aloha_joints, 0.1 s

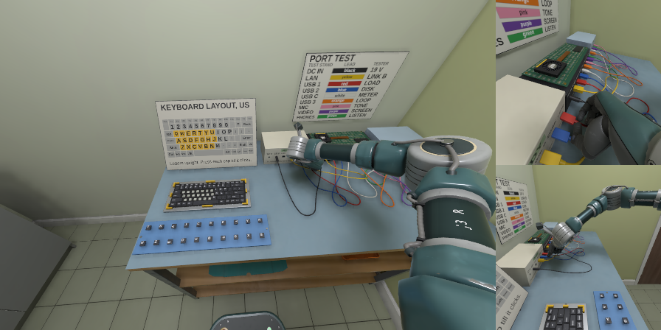R joints 92 43 -117 85 -130 79 -22, 657 -313 40, 47 1 -88, -4 -100 -3, 0, tips 18 38 107, 18 57 108, 7 43 74, -10 40 66, -21 39 59. Torso joints 665. Base. Head -4 45. Camera 135 -10 569, 70 -5 -71, -7 -100 0
[1.609, 0.747, -2.042, 1.489, -2.270, 1.373, -0.382, 0.00, 0.018, 0.038, 0.107, 0.018, 0.057, 0.108, 0.007, 0.043, 0.074, -0.010, 0.040, 0.066, -0.021, 0.039, 0.059, 0.665, 0.000, 0.000, 0.000, -0.070, 0.786]

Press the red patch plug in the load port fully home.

[1.606, 0.739, -2.045, 1.475, -2.276, 1.373, -0.384, 0.00, 0.018, 0.037, 0.106, 0.019, 0.057, 0.108, 0.006, 0.043, 0.073, -0.011, 0.040, 0.066, -0.021, 0.039, 0.060, 0.665, 0.000, 0.000, 0.000, -0.070, 0.786]
